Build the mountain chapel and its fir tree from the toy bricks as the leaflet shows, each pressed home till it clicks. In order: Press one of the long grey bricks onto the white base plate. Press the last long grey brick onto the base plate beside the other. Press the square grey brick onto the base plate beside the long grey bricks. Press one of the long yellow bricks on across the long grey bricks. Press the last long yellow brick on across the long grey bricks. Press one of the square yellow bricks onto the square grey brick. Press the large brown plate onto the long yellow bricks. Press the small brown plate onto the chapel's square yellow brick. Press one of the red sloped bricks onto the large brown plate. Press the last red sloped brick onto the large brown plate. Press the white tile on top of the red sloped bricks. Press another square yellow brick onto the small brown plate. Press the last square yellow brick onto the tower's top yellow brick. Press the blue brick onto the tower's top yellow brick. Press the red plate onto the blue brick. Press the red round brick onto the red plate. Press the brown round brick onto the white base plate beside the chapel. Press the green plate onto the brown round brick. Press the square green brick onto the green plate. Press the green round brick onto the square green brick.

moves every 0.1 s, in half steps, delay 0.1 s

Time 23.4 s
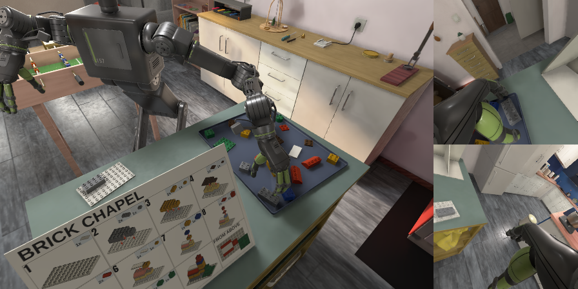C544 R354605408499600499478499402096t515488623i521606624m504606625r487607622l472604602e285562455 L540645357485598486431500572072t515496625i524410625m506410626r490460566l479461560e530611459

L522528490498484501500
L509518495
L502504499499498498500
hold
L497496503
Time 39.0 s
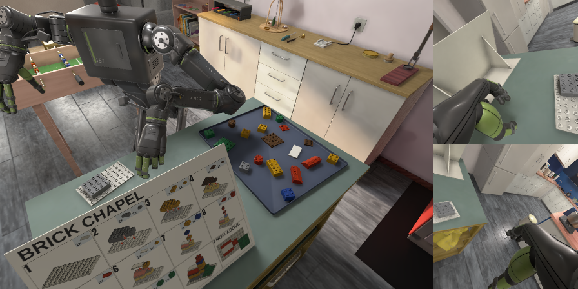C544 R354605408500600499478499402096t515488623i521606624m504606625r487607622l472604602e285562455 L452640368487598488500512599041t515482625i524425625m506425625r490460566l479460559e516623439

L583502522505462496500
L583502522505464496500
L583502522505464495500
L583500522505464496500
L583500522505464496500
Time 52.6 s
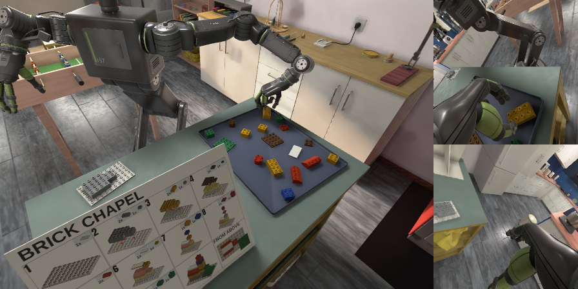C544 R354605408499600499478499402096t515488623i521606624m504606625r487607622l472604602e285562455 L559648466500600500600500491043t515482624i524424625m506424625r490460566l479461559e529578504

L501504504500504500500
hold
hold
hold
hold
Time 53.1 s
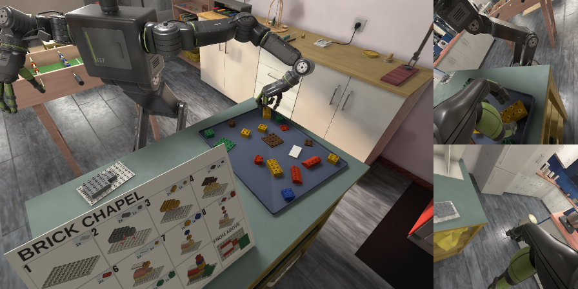C544 R354605408499600499478499402096t515488623i521606624m504606625r487607622l472604602e285562455 L560650468500600500599500487043t515482624i524424625m506424625r490460566l479461559e530579504

L498498499
L495498497
hold
L498498499
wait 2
L497508497
L496518493
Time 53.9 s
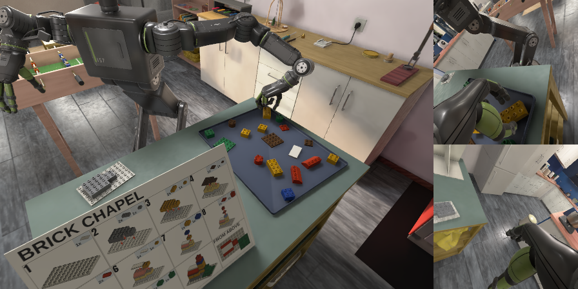C544 R354605408499600499478499402096t515488623i521606624m504606625r487607622l472604602e285562455 L560650468500600500599500487043t515482624i524424625m506424625r490460566l479461559e530579504

L496522495
L497520497t500495500i500504500m500505500
L497512497
L498504499i500504500m500505500
Lt500496500i500504500m500505500
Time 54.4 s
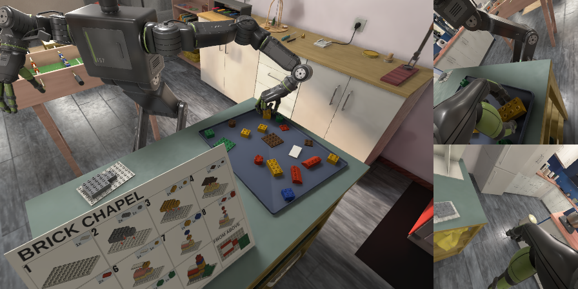C544 R354605408499600499478499402096t515488623i521606624m504606625r487607622l472604602e285562455 L560656466500600500599500487036t515479624i524427625m506428625r490460566l479461559e530582502

Li500504500m500504500
Lt500496500i500504500
Lt501495499i500501500m500503499
Lt502480495i499508498m500509497r500500498l500499498
Lt503469489i498514496m499515494r500500497l501500497
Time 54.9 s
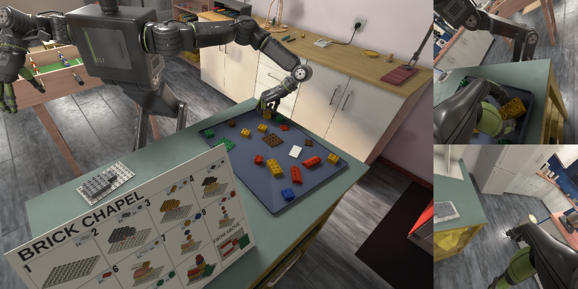C544 R354605408499600499478499402096t515488623i521606624m504606625r487607622l472604602e285562455 L560656466500600500599500487029t515476624i524432625m506432625r490460566l479461559e530582502

L498494501t503471490
L498472501t502473491i498515496m499516494r500500497l501499498
L492448494t502476492i499514496m500514495r500500497l501500498
L473442470500496500500t501478493i499512497m500513495l500500498
L453450444500490500500t501481495i500509498m500510497r500500497l500500498
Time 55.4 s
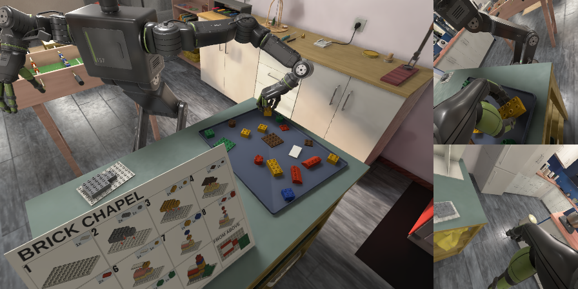C544 R354605408499600499478499402096t515488623i521606624m504606625r487607622l472604602e285562455 L559650466500600500599500487026t515474624i523433625m506433625r490460562l479460556e530579504

L442466425500486500500t501484495i499507498m500509497l500500498
L435482416500484500500t500486496i499506498m500508497r500500497l500499498
L430492414500482500500t500488497i499505499m500507498r500499498l500499498
L428494414500482500500
L425496417498484501500t501485496i500507498m499509497r499499499l500499499
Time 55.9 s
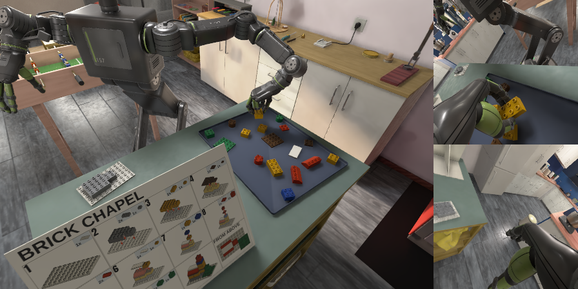C544 R354605408499600499478499402096t515488623i521606624m504606625r487607622l472604602e285562455 L544643447500600500600500500027t515474624i523432625m506433625r491460558l479460552e530577503

L420496421498484501500t501484496r499499499l500499499
L417496426499482502500t501485496
L416498430499482502500r500499499
L413498433498482501500
L411498435500482500500t501483496i499507499r500499499
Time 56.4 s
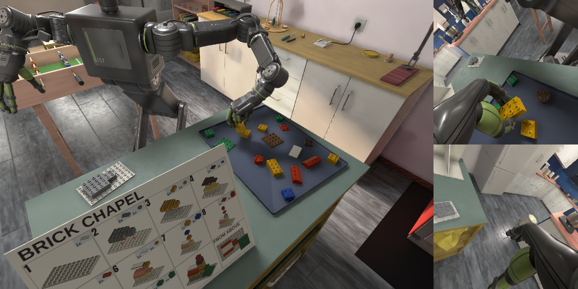C544 R354605408499600499478499402096t515488623i521606624m504606625r487607622l472604602e285562455 L522642426500600500599500515027t515474624i524433625m506433625r490458557l478458551e533578496

L410498438500482500500
L408496438498482501500
L407496441498484501500
L405498443498484501500t500486496r500499500
L404498446498482501500t500487497i499506498m500508497
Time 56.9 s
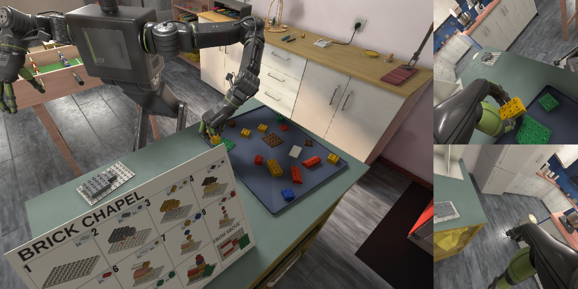C544 R354605408499600499478499402096t515488623i521606624m504606625r487607622l472604602e285562455 L497642409500600501595500531027t515474624i524432625m506433626r490458556l478458551e536577484

L403496448498482501500t500488497m500507497
L403496448498482501500
L403498450498482501500i500505499
L401498451498482501500t501485497i500506499m500508498
L401496451500482500500t501484496i499507499m500508497
